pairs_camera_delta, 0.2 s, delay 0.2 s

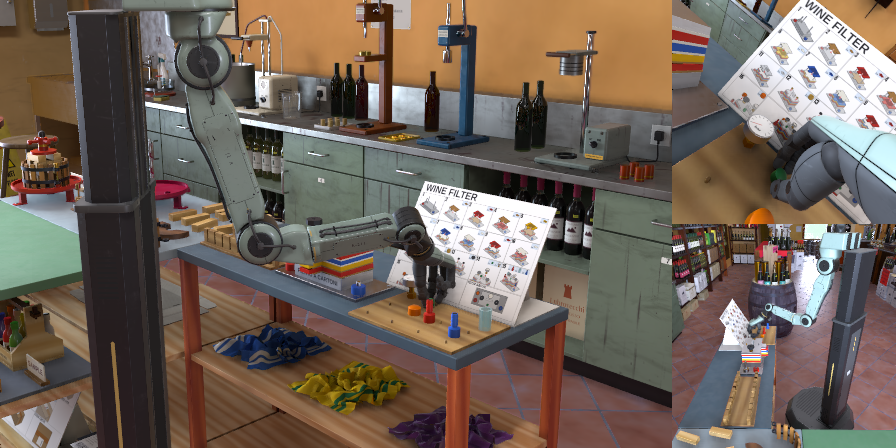R 236 186 2101, 4 95 31, 63 -27 73, 17, tips 20 38 149, 31 72 151, 8 76 150, -13 49 80. Base. Camera 763, -1 -96 -27

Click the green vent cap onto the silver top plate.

position x=-1 y=-8 z=-2 grip=-17 thumb thumb_x=+2 thumb_y=+20 thumb_z=-7 index index_x=-2 index_y=-11 index_z=-5 middle middle_x=-1 middle_y=-13 middle_z=-6 ring ring_x=+0 ring_y=+0 ring_z=-6 | base forward=+0 left=+0 turn_left=+0.0
